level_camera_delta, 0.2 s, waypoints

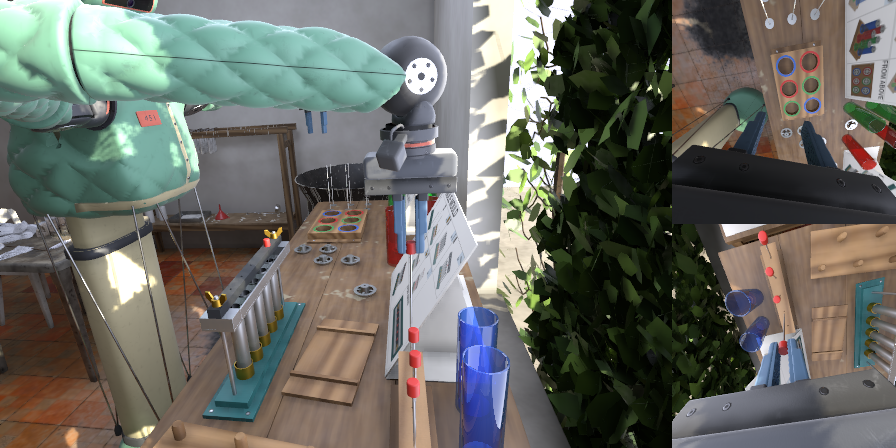R 85 204 497, 0 100 0, -99 0 16, 12. L -79 141 1474, 0 100 0, 85 0 -53, 50. Camera 510, -2 32 95, 100 7 0

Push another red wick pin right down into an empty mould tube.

R500497500499500499488 L500500500499501500500
